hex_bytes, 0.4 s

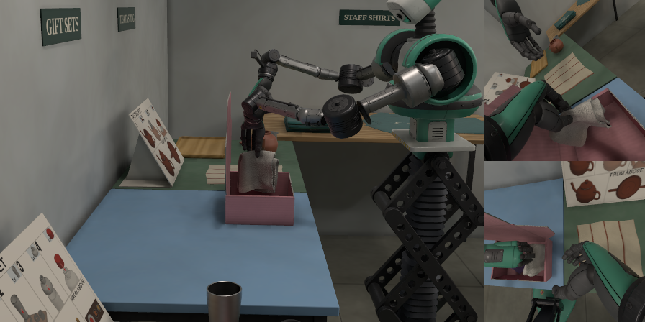R 84 368 2264, 33 65 -68, -76 61 21, 60, tips 15 9 124, 20 85 125, 4 84 125, -13 85 122, -27 87 109. L 60 475 2112, 1 100 8, -1 8 -100, 6, tips 14 -29 125, 20 -49 125, 4 -51 125, -13 -47 121, -28 -49 110. Base. Camera 644, 0 23 97, 100 -2 0

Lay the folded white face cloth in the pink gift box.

99E8A87089D8AE2C7E5FD8008008008008008008008008008008008008008008008017E69938627E6803FFF800800800800800800800800800800800800800800800800800800
